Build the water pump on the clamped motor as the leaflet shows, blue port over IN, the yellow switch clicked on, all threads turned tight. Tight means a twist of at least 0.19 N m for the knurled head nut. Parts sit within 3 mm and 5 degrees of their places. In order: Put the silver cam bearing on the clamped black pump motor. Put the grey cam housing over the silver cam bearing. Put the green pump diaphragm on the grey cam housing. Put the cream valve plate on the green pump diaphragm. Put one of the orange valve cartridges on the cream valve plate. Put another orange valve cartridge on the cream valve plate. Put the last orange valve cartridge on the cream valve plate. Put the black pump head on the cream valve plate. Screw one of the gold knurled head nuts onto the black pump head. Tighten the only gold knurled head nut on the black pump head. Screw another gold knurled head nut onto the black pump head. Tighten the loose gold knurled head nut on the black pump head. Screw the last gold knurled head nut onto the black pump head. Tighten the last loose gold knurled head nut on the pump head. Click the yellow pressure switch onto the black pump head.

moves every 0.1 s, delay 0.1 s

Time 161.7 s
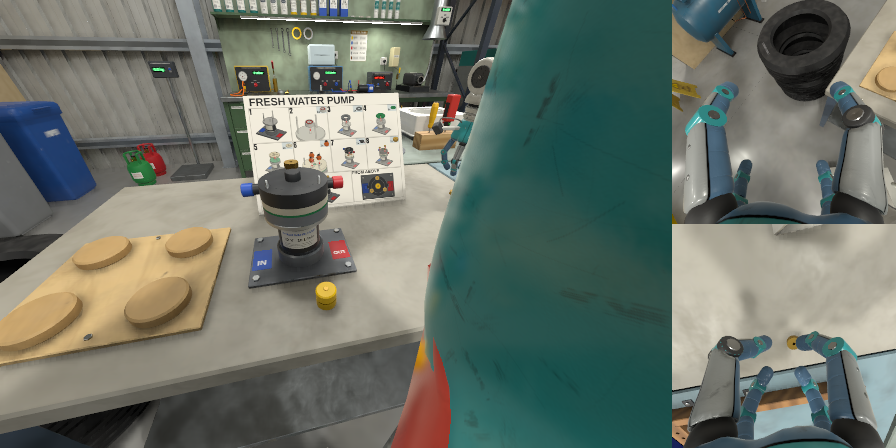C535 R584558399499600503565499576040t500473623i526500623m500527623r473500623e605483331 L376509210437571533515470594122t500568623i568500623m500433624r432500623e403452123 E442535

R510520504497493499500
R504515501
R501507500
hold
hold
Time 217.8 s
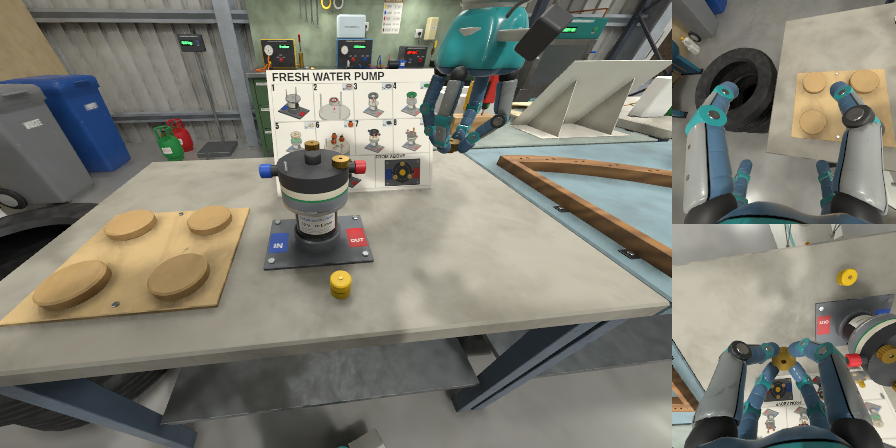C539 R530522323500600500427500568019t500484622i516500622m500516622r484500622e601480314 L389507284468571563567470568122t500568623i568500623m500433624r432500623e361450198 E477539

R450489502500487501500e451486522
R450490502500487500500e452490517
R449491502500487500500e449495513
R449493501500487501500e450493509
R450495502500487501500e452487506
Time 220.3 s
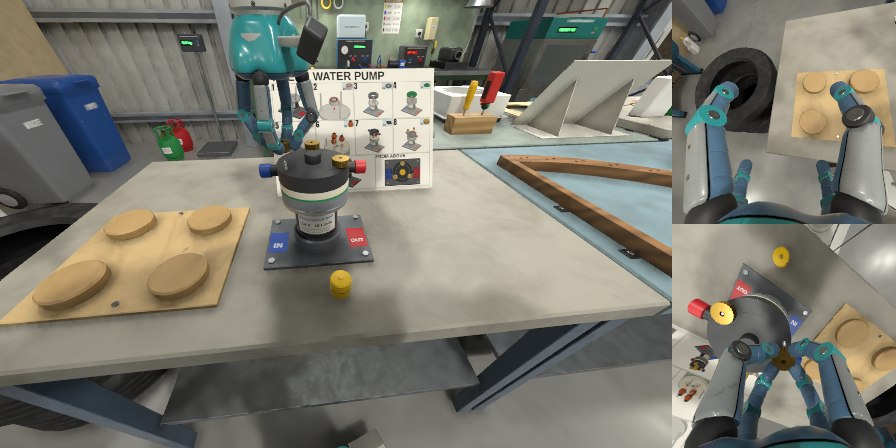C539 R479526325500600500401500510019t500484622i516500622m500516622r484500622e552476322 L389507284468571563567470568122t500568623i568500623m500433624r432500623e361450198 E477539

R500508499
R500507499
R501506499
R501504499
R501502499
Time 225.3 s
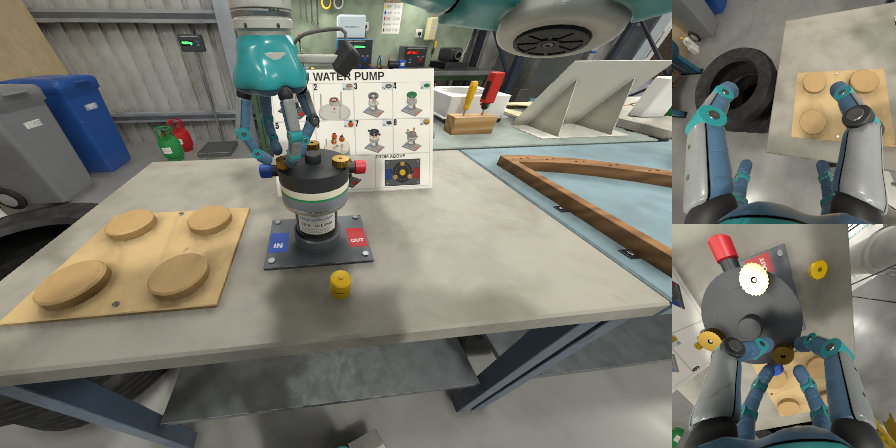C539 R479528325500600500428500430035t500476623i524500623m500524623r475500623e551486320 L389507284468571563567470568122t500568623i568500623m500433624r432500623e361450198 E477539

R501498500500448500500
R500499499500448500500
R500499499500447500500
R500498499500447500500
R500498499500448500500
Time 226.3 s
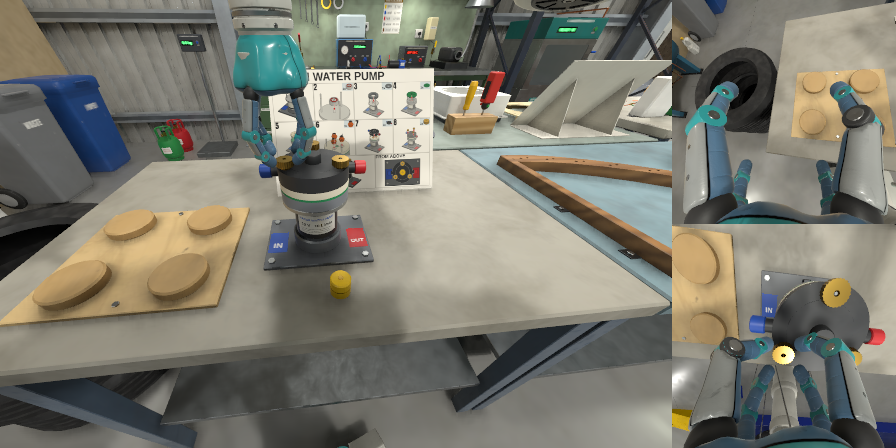C539 R479528325500600500589500454035t500475623i524500623m500524623r475500623e552479322 L389507284468571563567470568122t500568623i568500623m500433624r432500623e361450198 E477539

R501499499500447500500
R501499499500447500500
R500498499500447500500e499499500
R500498500500448499500
R500499500500448499500
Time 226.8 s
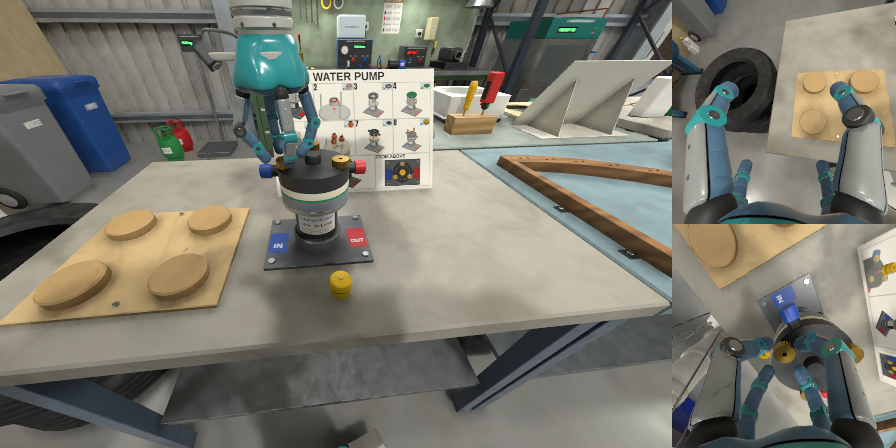C539 R479528325500600500586500550035t500475623i524500623m500524623r475500623e552477322 L389507284468571563567470568122t500568623i568500623m500433624r432500623e361450198 E477539

R500499499500447500500
R501499499499447500500
R501498499499448500500
R500498499500448500500
R500499499500447500500
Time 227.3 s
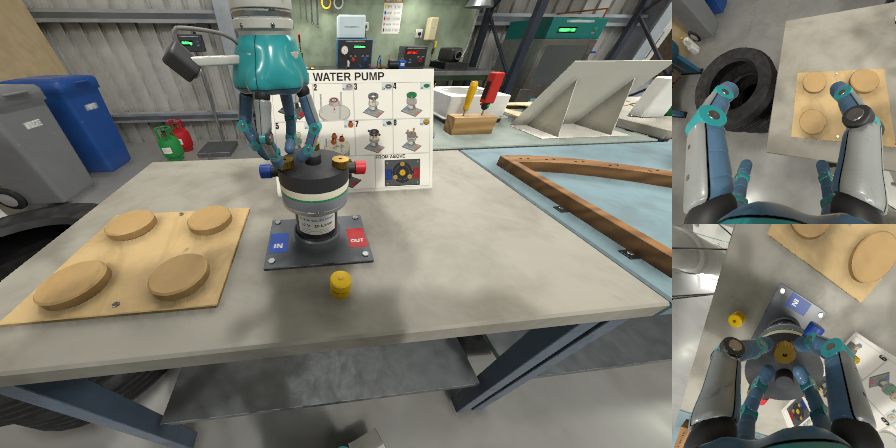C539 R479528325500600500505500600035t500475623i524500623m500524623r475500623e552475323 L389508284468571563567470568122t500568623i568500623m500433624r432500623e361450198 E477539

R500499499500447500500
R500498500500448500500
R501498499500447500500
R501499499500447500500
R500501499500453500500t500506500i494500500m500495500r505500500
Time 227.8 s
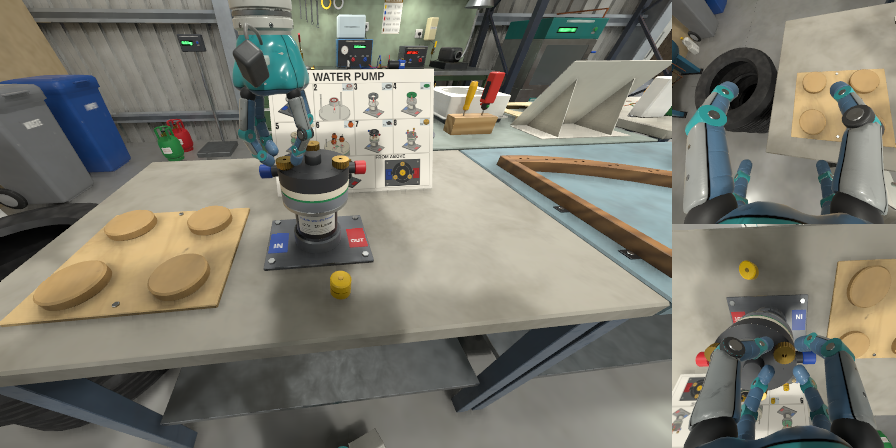C539 R479528325500600500418500558035t500475623i524500623m500524623r475500623e552473323 L389508284468571563567470568122t500568623i568500623m500433624r432500623e361450198 E477539

R500505500500466500500t500510500i490500500
R500506499500479500500t500505500i495500500m500495500r506500500
R501504499500491500500t500505500i495500500m500495500r506500500
Rt500499500i499500500m500495500r505500500
Rt500504498i494500497m500495497r505500497
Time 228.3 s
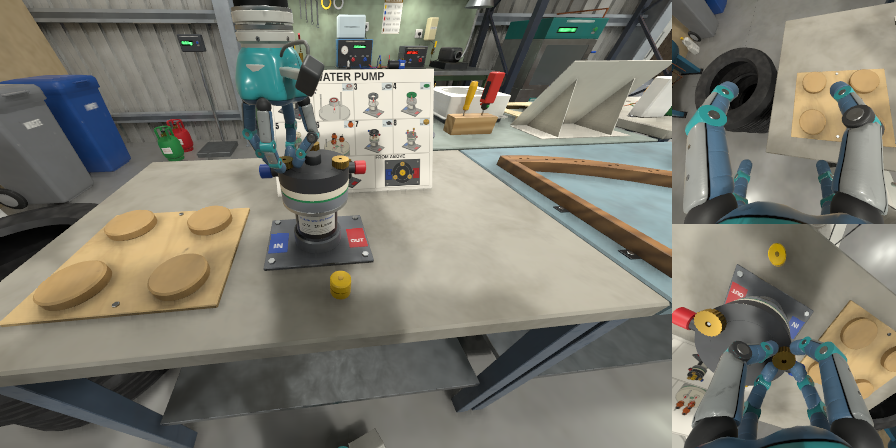C539 R479531325500600500401500516023t500483624i518500624m500519624r481500624e552473323 L389507284468571563567470568122t500568623i568500623m500433624r432500623e361450198 E477539

R500499499t500508496i488500494m500489494r510500494
R500499499500509500500t500511494i484500492m500486492r514500492
R500498499500530500500t500510495i486500493e499506499
R500498500500547500500
R500498500500554500500m500487494
R501498499501555500500
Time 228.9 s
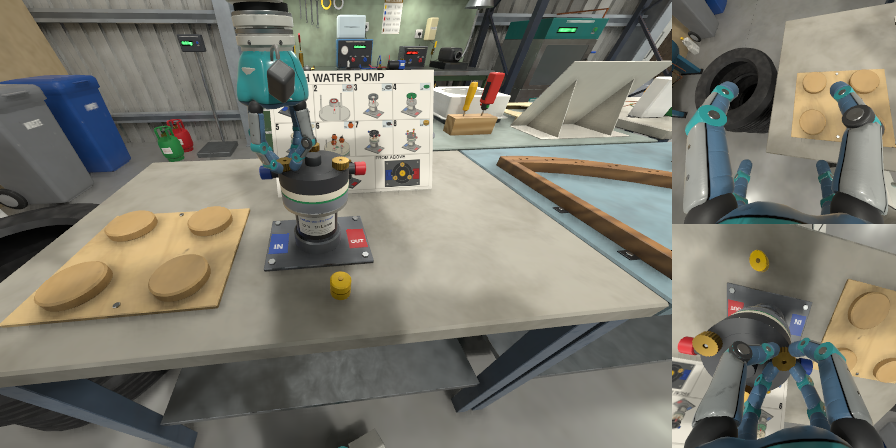C539 R479531325500600500421500562020t500484622i516500622m500517622r483500622e552476322 L389508284468571563567470568122t500568623i568500623m500433624r432500623e361451198 E477539

R501498499501555500500
R501498500500555500500
R501498500500555500500
R501498499500555500500
R501498499501555500500
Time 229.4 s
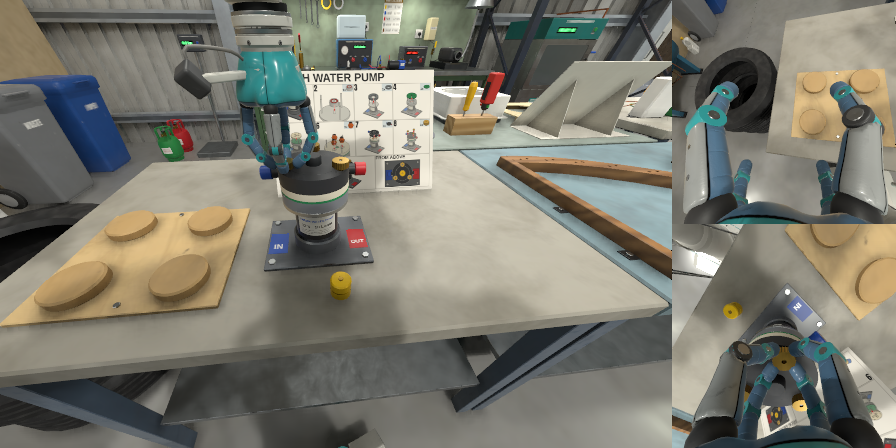C539 R479531325500600500514500599020t500484622i516500622m500517622r483500622e552477322 L389508284468571563567470568122t500568623i568500623m500433624r432500623e361451198 E477539

R501498499501555500500
R502498499500556500500
R502498499500556500500
R501498499500555500500
R501498499501555500500
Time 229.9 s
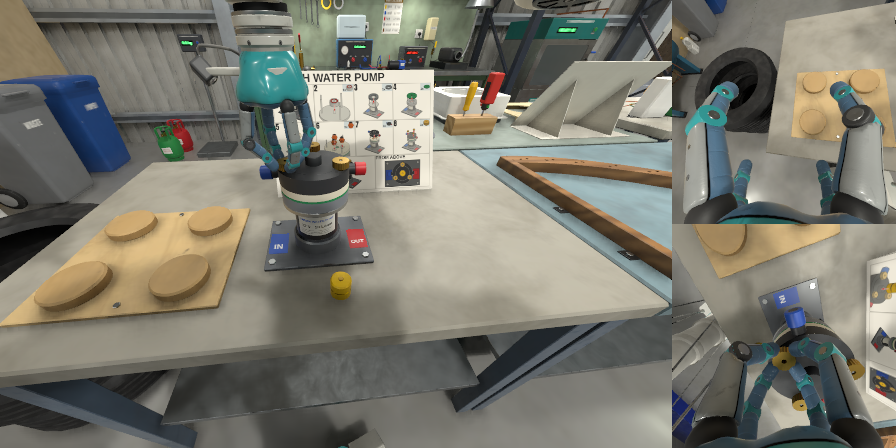C539 R479531325500600500589500546020t500484622i516500622m500517622r483500622e552479322 L389508284468571563567470568122t500568623i568500623m500433624r432500623e361451198 E477539

R501498498501555500500
R501498498500555500500
R501498498500555500500e500508499
R501498498500555500500
R501498498500555500500
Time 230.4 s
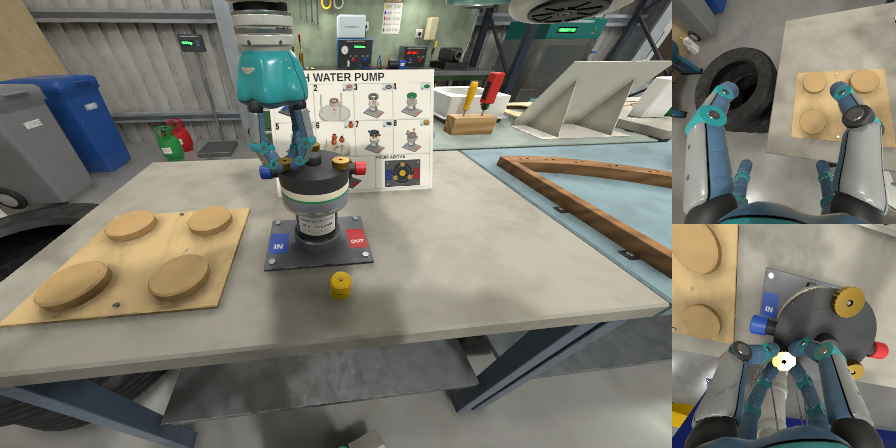C539 R479531325500600500579500438020t500484622i516500622m500517622r483500622e552482321 L389507284468571563567470568122t500568623i568500623m500433624r432500623e361450198 E477539

R501498498500555500500
R501498498500555500500i486500493m501488494r512500495
R501498498501555500500e499510497
R501498498501555500500
R500498498500555500500
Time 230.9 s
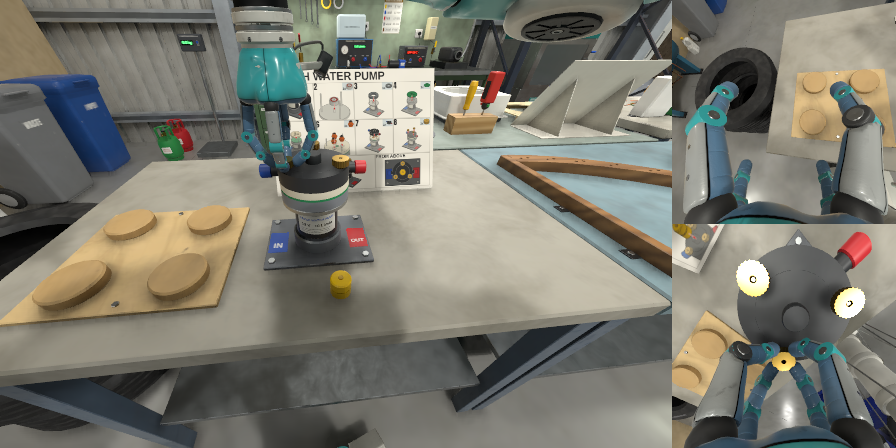C539 R479531325500600500496500400020t500484622i516500622m500517622r483500623e552486320 L389507284468571563567470568122t500568623i568500623m500433624r432500623e361450198 E477539

R500498498500555500500e500497501
R500498498500555500500
R500498499500555500500
R500498499500548500500t500506498i492500497m501492497r508500497
R501498499501532500500t500501500i499500500m500499500r501500500
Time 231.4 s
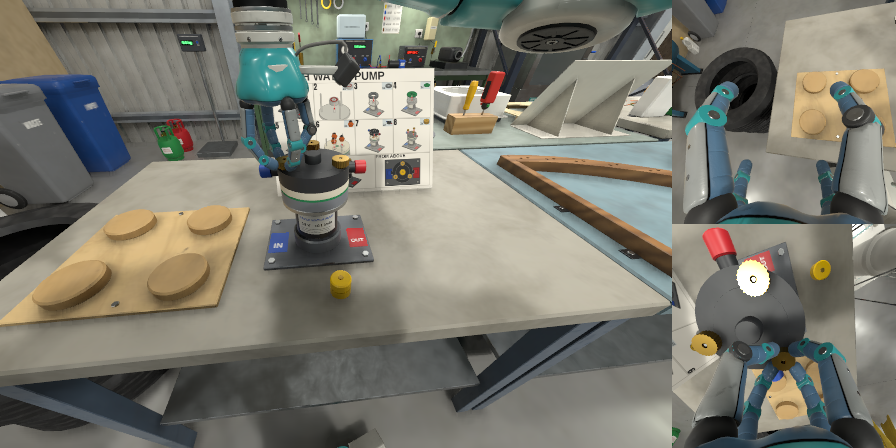C539 R479531325500600500408500461020t500484622i516500622m500517622r483500623e551488320 L389507284468571563567470568122t500568623i568500623m500433624r432500623e361450198 E477539

R501498499500516500500t500499500i501500500m500501500r499500500
R500498499500506500500t500497500i502500500m500502500r498500500
Rt500496499i503500499m500503499r497500499
Rt500495500i506500500m500505500r495500500
Rt500495500m500504500
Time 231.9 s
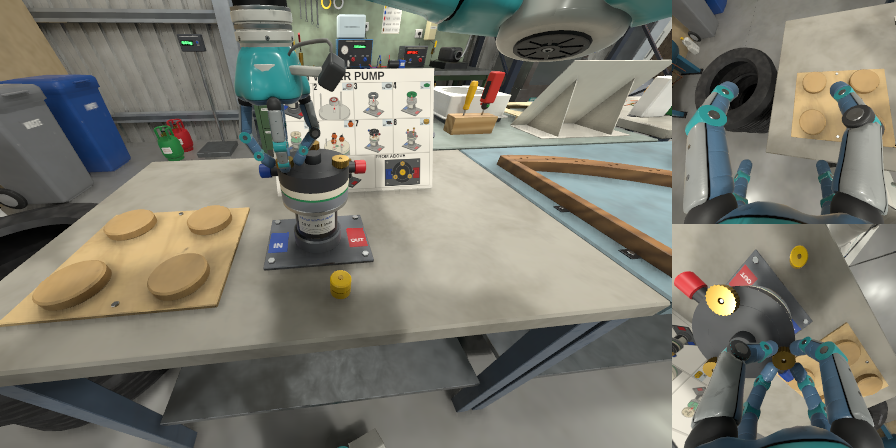C539 R479530325500600500402500483027t500480622i519500622m500520622r480500623e551488320 L389507284468571563567470568122t500568623i568500623m500433624r432500623e361450198 E477539

Ri505500501m500503501
R501497499500495500500r498500500
R501492499500488500500t500499500m500501500
R500491499500475500500i501500500m500501500
R500494500500459500500
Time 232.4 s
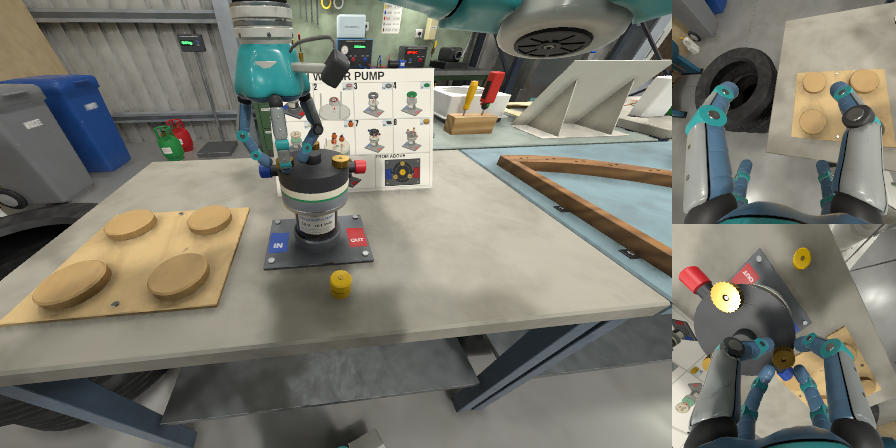C539 R479529325500600500403500474034t500476623i524500623m500524623r476500623e551487320 L389507284468571563567470568122t500568623i568500623m500433624r432500623e361450198 E477539

R500498500500450500500
R501499500500448500500
R500498499500447500500
R500498499499446500500
R501499499499447500500
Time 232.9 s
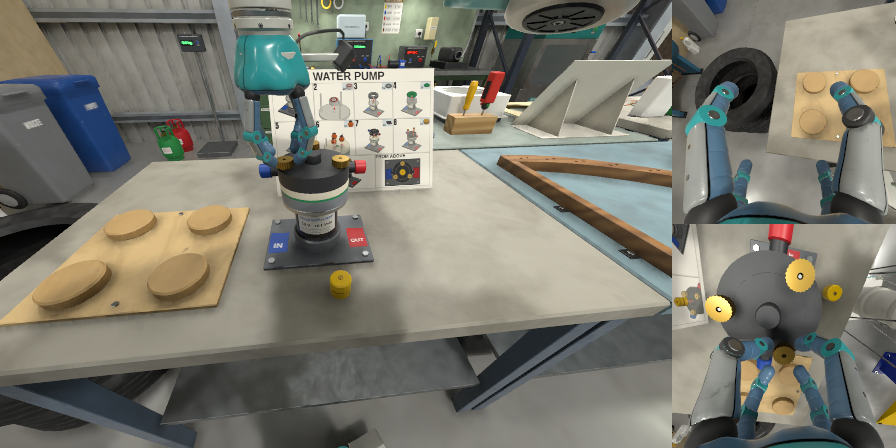C539 R479528325500600500470500405035t500476623i525500623m500524623r476500623e551482321 L389507284468571563567470568122t500568623i568500623m500433624r432500623e361450198 E477539

R501499499500447500500
R500498499500447500500
R500498499500447500500
R500499499500446500500
R501499500500446500500
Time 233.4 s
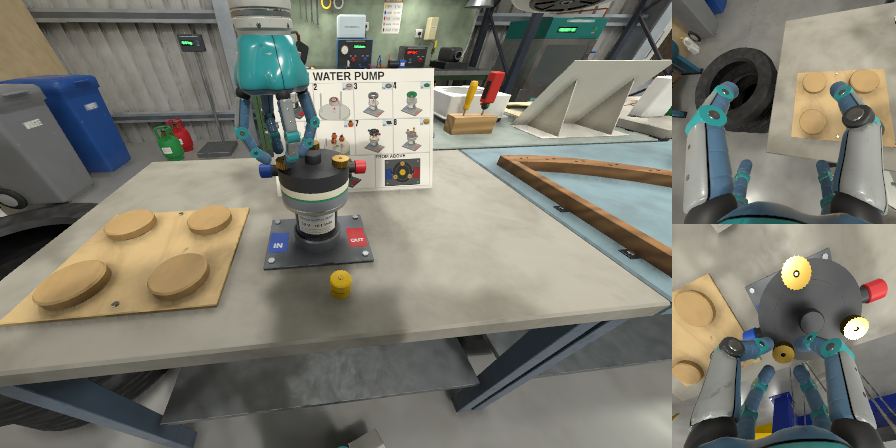C539 R479528325500600500557500418035t500476623i525500623m500524623r476500623e552479322 L389507284468571563567470568122t500568623i568500623m500433624r432500623e361450198 E477539

R501499500500447500500e501500500
R500498499500447500500
R500498499500447500500
R500498499500447500500
R501499499499447500500
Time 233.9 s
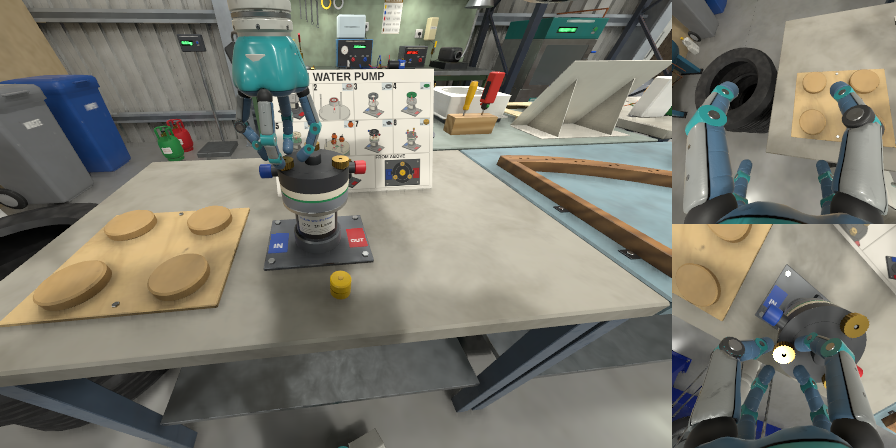C539 R479528325500600500600500505035t500476623i525500623m500524623r476500623e552477322 L389507284468571563567470568122t500568623i568500623m500433624r432500623e361450198 E477539

R501499499499447500500
R500498500500447500500
R500498499500447500500
R500499499500446500500
R500499499500446500500
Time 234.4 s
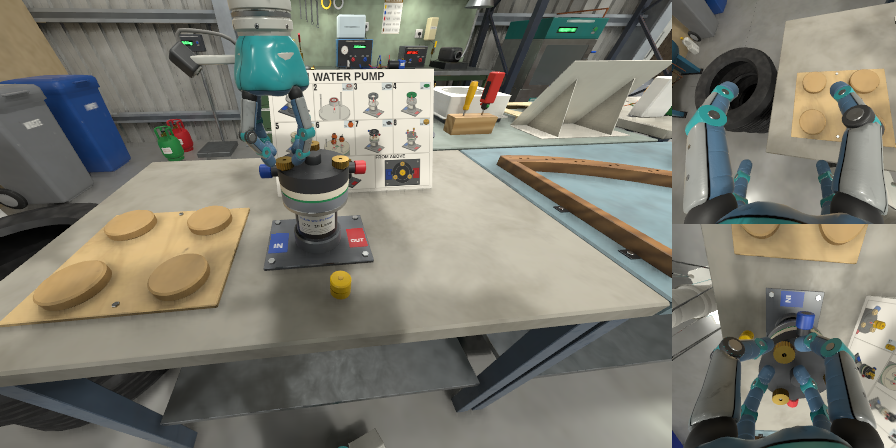C539 R479528325500600500540500592035t500476623i525500623m500524623r476500623e552474323 L389507284468571563567470568122t500568623i568500623m500433624r432500623e361450198 E477539

R500498499500447500500
R501498499500447500500
R501499500500447500500
R500499500500447500500
R500498499500447500500
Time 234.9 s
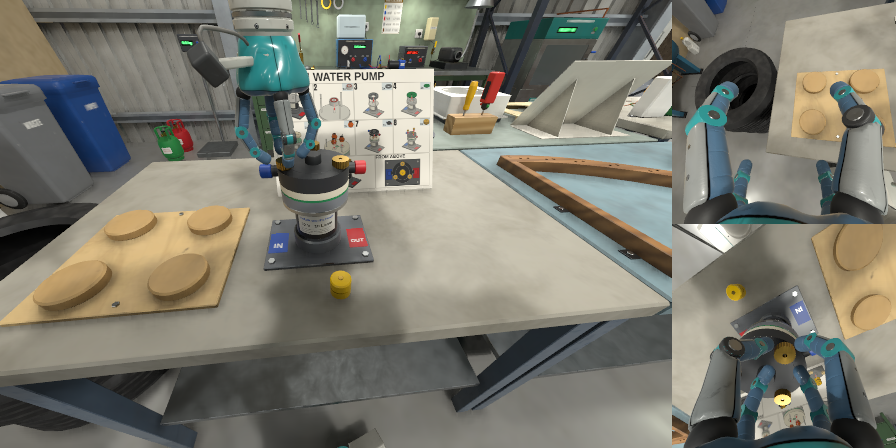C539 R479528325500600500443500583035t500476623i525500623m500524623r476500623e552472323 L389507284468571563567470568122t500568623i568500623m500433624r432500623e361450198 E477539

R500498499500447499500
R501501499500454499500t500507500i495500500m500492500r508500500
R501506499500468500500t500509500m500490500r510500500
R501507499500482500500t500504500i495500500m500495500r505500500
R500503500500493500500t500504501i495500500m500495500r505500500
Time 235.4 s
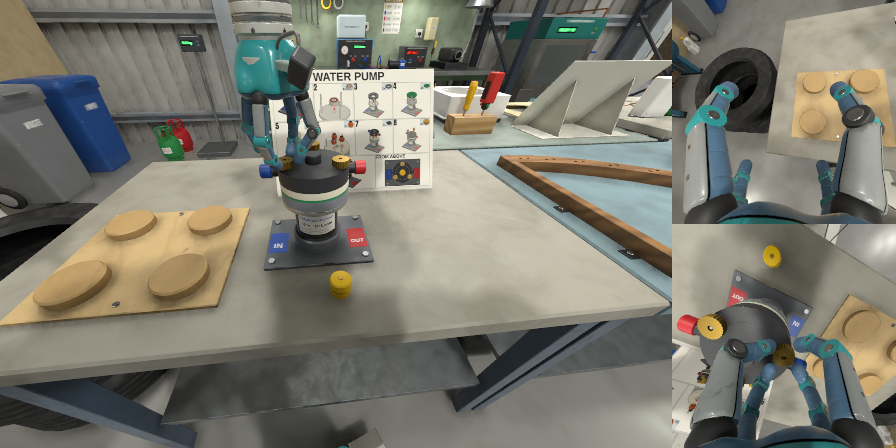C539 R479530325500600500402500517023t500482623i521500623m500519624r481500623e552472323 L389507284468571563567470568122t500568623i568500623m500433624r432500623e361450198 E477539

Ri495500500m500500499r500500499
Rt500501499i497500498m500496498r504500498
Rt500504497i493500496m500491496r509500496
R500499499500512500500t500506496i492500495m500488495r511500495e500504500
R500498499500535500500
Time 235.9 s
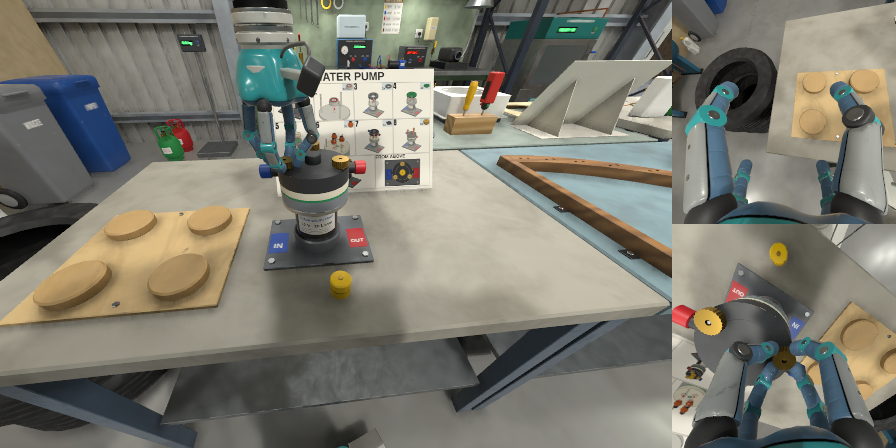C539 R479531325500600500401500514021t500483623i517500623m500517623r483500623e552473323 L389507284468571563567470568122t500568623i568500623m500433624r432500623e361450198 E477539

R501498499500550500500m500490496
R501498499500554500500i493500497
R500498499500555500500
R500498499501555500500
R501498499501555500500
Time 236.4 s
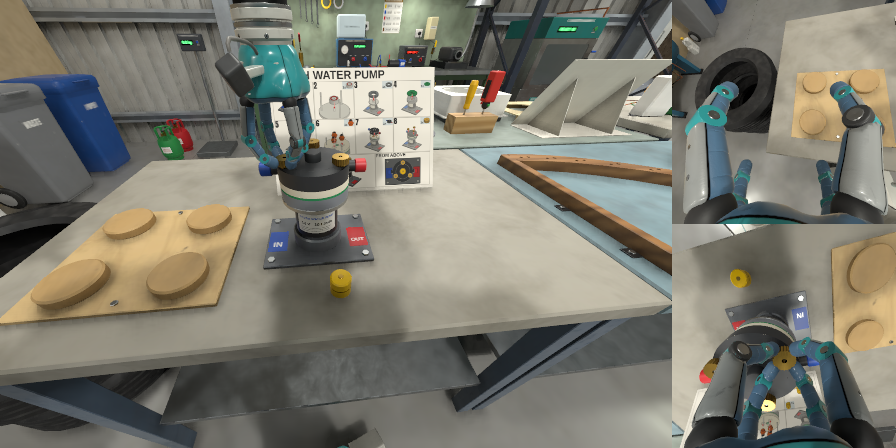C539 R479530325500600500446501584020t500483622i517500622m500517623r484500622e552473323 L389506284468571563567470568122t500568623i568500623m500433624r432500623e361450198 E477539

R500498499500555501500e501507499
R500498499500555501500
R501498499500555500500
R500498499500555500500
R500498499501556500500
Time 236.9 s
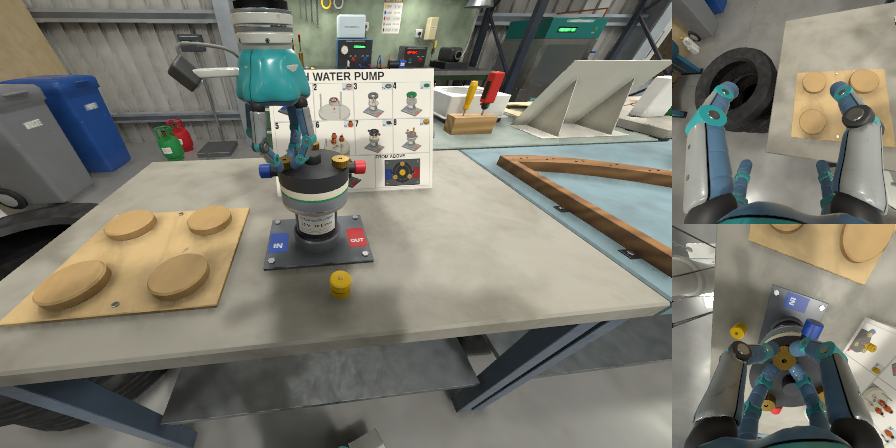C539 R479531325500600499555500584020t500483622i517500622m500517623r484500622e552477322 L389507284468571563567470568122t500568623i568500623m500433624r432500623e361450198 E477539

R501498499501556500500
R501498499500555500500
R501498499500555500500
R501498499501555500500
R501498499501555500500
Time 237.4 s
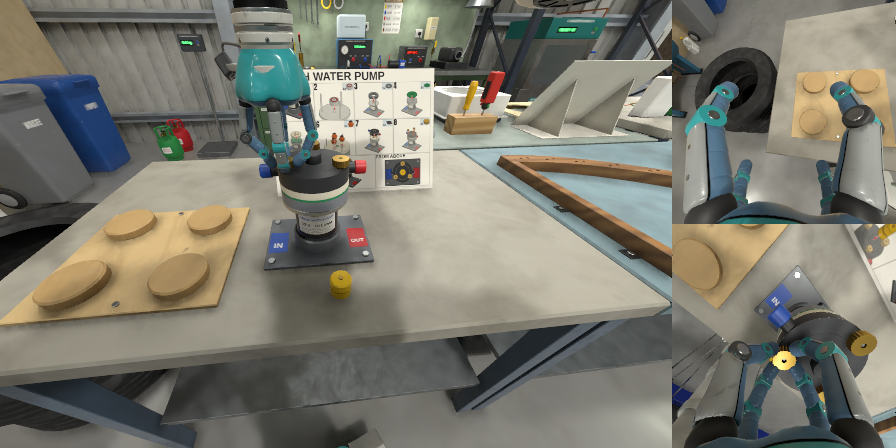C539 R479531325500600500600500494020t500483623i517500622m500516623r484500622e552479322 L389507284468571563567470568122t500568623i568500623m500433624r432500623e361450198 E477539

R501498499500555500500t500507497m500490495e500510498
R501498499500555500500t500508496i491499496m500488494r511499495
R501498499500555500500t500509495i489499495m500487493r513499494
R501498499501555500500t500508496i491499496m500488494r511499495
R501498499501556500500t500509495i490499495m500487493r513499494
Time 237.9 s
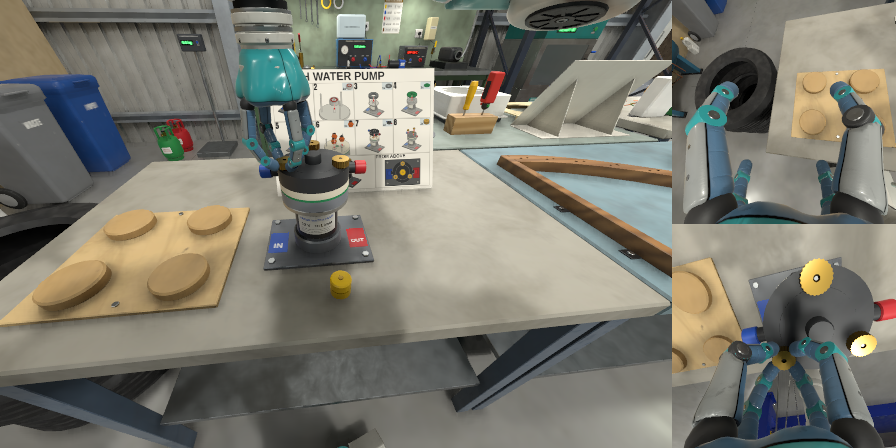C539 R479531325500600500554500416019t500483622i517500622m500516623r484500622e552483321 L389507284468571563567470568122t500568623i568500623m500433624r432500623e361450198 E477539

R501498499500556500500i489499495m500486493
R501498499500555500500t500506497i494499498m500491496r509499496
R501498499500555500500t500507497i492499497m500489495r511499495
R501498498500555500500t500506497i494499497m500490495r509499496
R501498498500555500500i493499497r509499496
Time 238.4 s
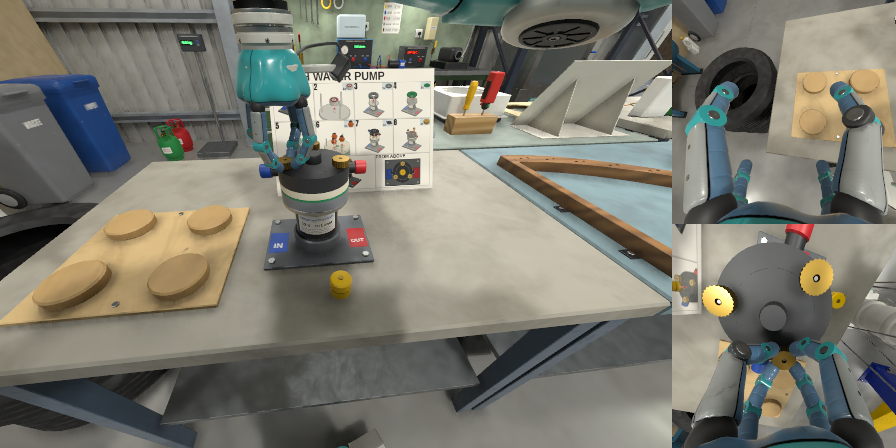C539 R479531325500600500454500411020t500484622i517500622m500516623r484500622e551486320 L389507284468571563567470568122t500568623i568500623m500433624r432500623e361450198 E477539

R501498498501555500500t500508497i492499497m500489495r511499495
R501498498500545500500t500504499i496499499m500494498r506499498
R501498498500528500500t500499500i499500500m500499500r501500500
R501498498500513500500t500498500i502500500m500501500r499500500
Rt500497500i503500500m500502500r497500500
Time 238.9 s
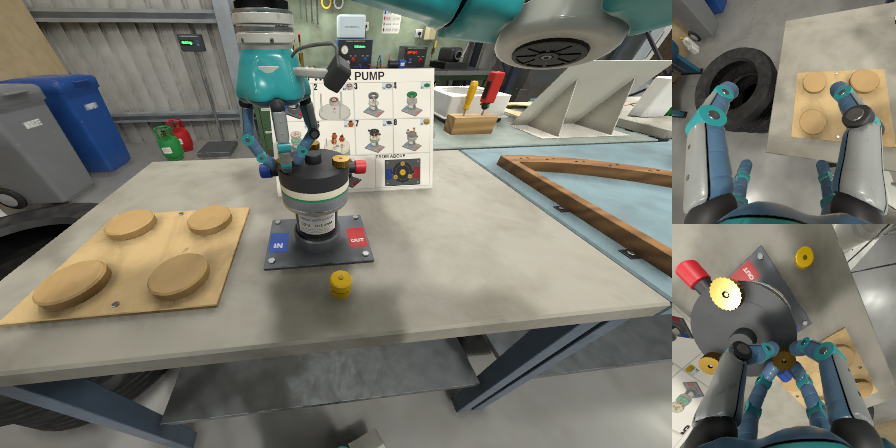C539 R479531325500600500402500479022t500482623i517500623m500518623r482500623e551490319 L389507284468571563567470568122t500568623i568500623m500433624r432500623e361450198 E477539

Rt500496499i504500499m500503499r497500499
Rt500495500i505500500m500506499r495500499
Rm500505500r495500500
Rt500497501i504500501
R500495500500494500500
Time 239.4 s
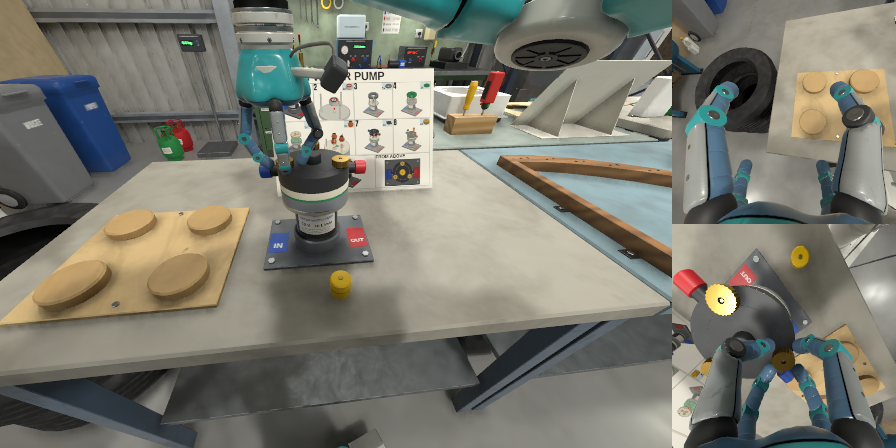C539 R479531325500600500402500480033t500477623i522500623m500523623r477500623e551490319 L389507284468571563567470568122t500568623i568500623m500433624r432500623e361450198 E477539

R500491500500485500500m500501500
R500492500500470500500m500501500
R500496499500456500500
R500498499500449500500e502486504
R500498499500447500500
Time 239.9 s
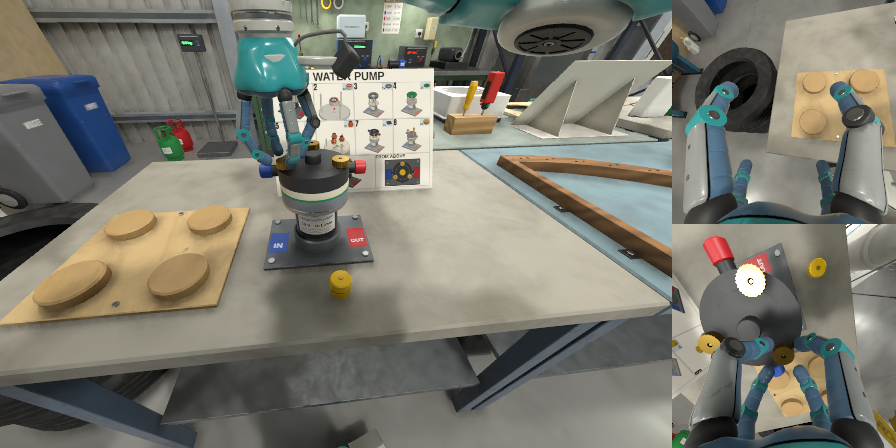C539 R479529325500600500419500441035t500476623i524500623m500524623r476500623e551487320 L389507284468571563567470568122t500568623i568500623m500433624r432500623e361450198 E477539

R501498499500447500500
R501499499500447500500
R500498500500447500500
R500498500500447500500
R500498499500447500500
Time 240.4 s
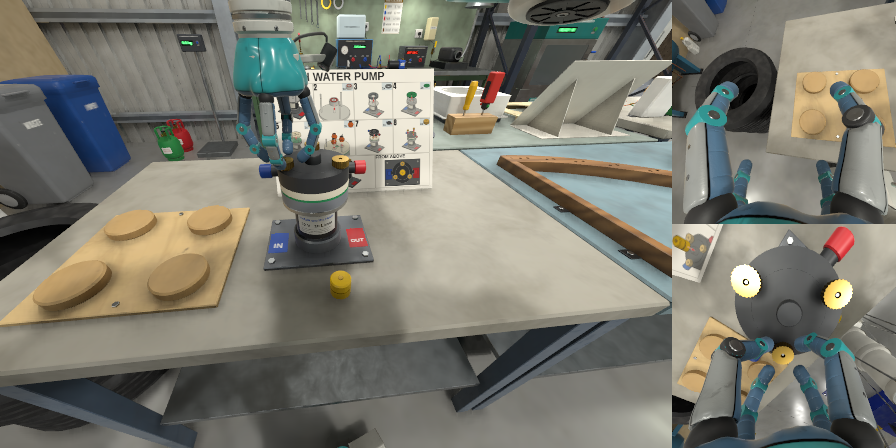C539 R479528325500600500517500401035t500476623i524500623m500524623r476500623e552480322 L389507284468571563567470568122t500568623i568500623m500433624r432500623e361450198 E477539

R501499499500447500500
R501499499500447500500
R500499499500447500500
R500498499500447500500
R501498500500447500500
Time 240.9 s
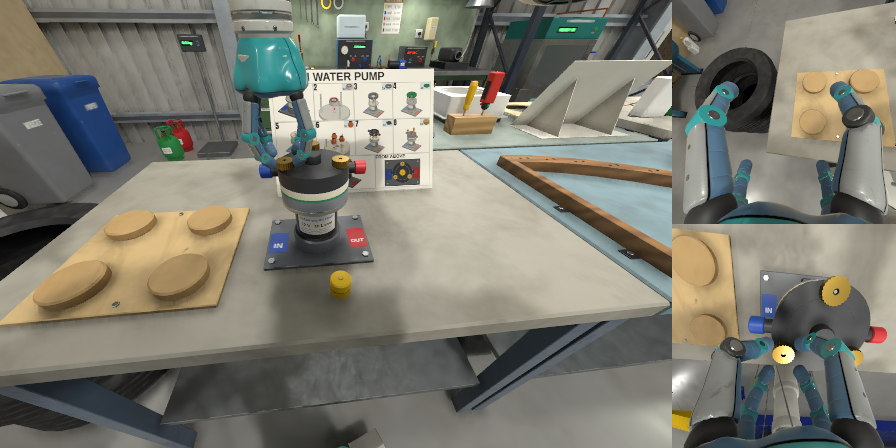C539 R479529325500600500588500453035t500476623i524500623m500524623r476500623e552478322 L389507284468571563567470568122t500568623i568500623m500433624r432500623e361450198 E477539

R501498499500447500500
R500498499500447500500
R500499499500448500500
R500499500499448500500
R500499499499447500500
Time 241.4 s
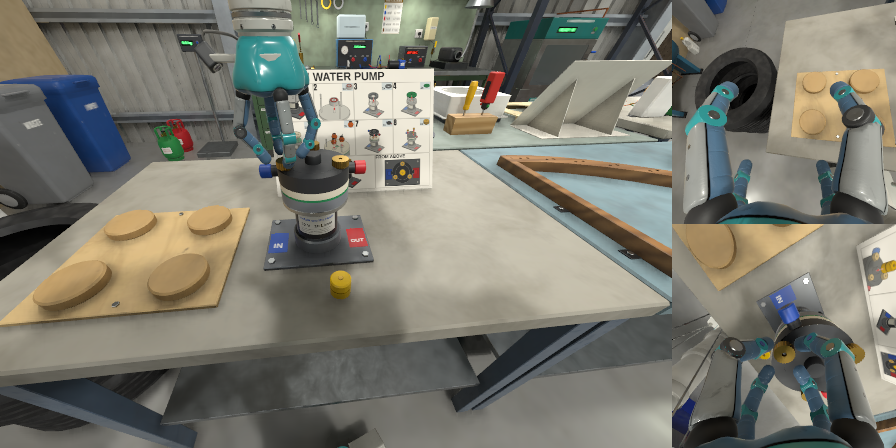C539 R479529325500600500582500557035t500476623i524500623m500524623r476500623e552475323 L389507284468571563567470568122t500568623i568500623m500433624r432500623e361450198 E477539

R500498499500447500500
R500498499500447500500
R501499499500447500500
R501499499500447500500
R500498499500447500500
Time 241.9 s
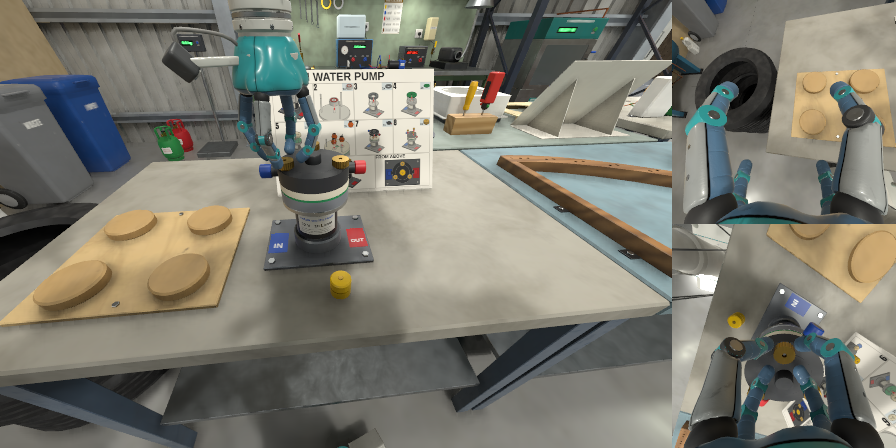C539 R479529325500600500495500600035t500476623i524500623m500525623r476500623e552473323 L389507284468571563567470568122t500568623i568500623m500433624r432500623e361450198 E477539

R500498500500447500500
R500499500500447500500e500501500
R501499499500447500500
R501499499500448500500t500503500i498500500m500498500r502500500
R500502500500458500500t500505500i495500500m500490500r510500500
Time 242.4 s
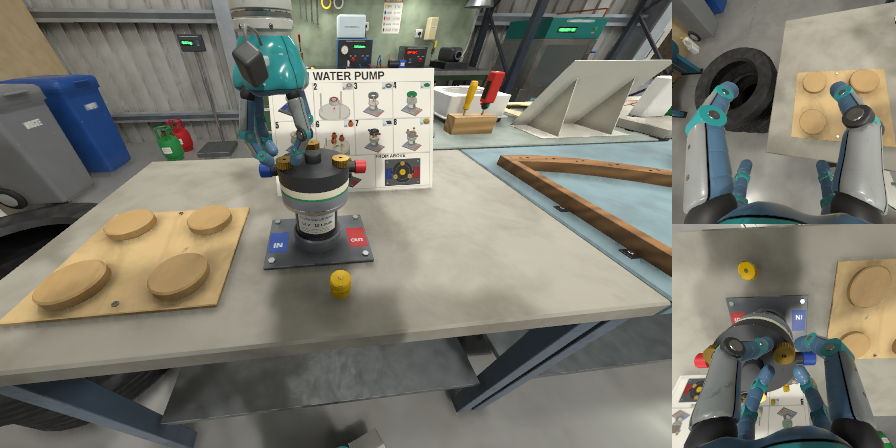C539 R479528325500600500413500550035t500476623i524500623m500524623r476500623e552472323 L389507284468571563567470568122t500568623i568500623m500433624r432500623e361450198 E477539

R500507499500472500500t500505500m500495500r505500500
R500506499500486500500t500505500i495500500m500495500r505500500
Rt500505500i495500500m500496500r504500500
Rt500504500i495500500m500499500
Rt500503499i496500498m500495498r505500498
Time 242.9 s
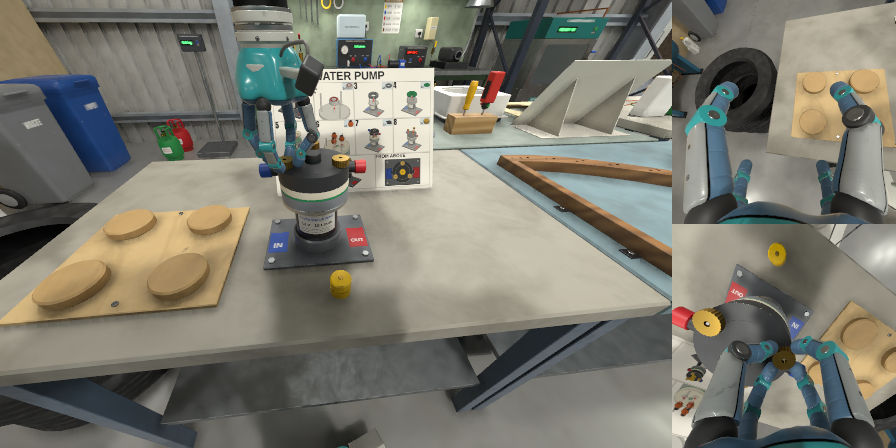C539 R479531325500600500401500516022t500482624i518500623m500518624r482500624e552473323 L389507284468571563567470568122t500568623i568500623m500433624r432500623e361450198 E477539

R500499499500501500500t500506496i491500495m500490494r510500494
R500499499500518500500t500508495i488500494m500486493r514500493
R501499499501541500500t500509495i488500494r513500493
R501498499501552500500
R501498499500554500500t500508496
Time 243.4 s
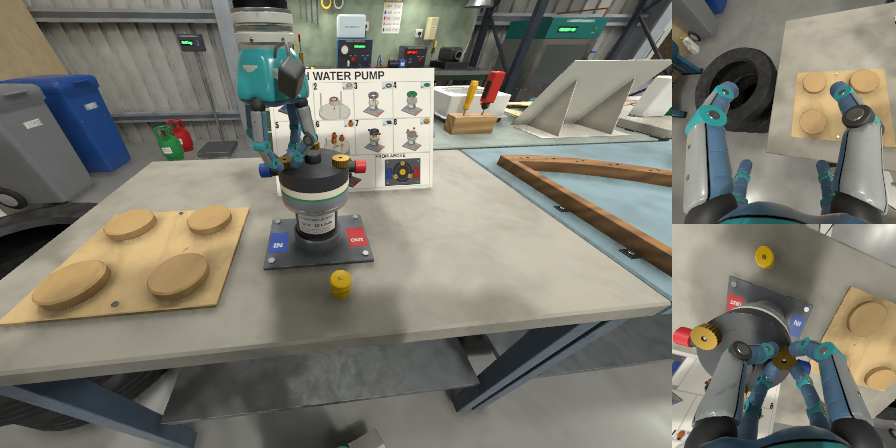C539 R479531325500600500410500544020t500484622i517500622m500517622r484500623e552473323 L389507284468571563567470568122t500568623i568500623m500433624r432500623e361450198 E477539

R500498499500555500500
R501498499500556500500
R501498499500555501500
R501498499500555500500
R501498499501555500500t500505497i492500496m500491496r509500496e500507499
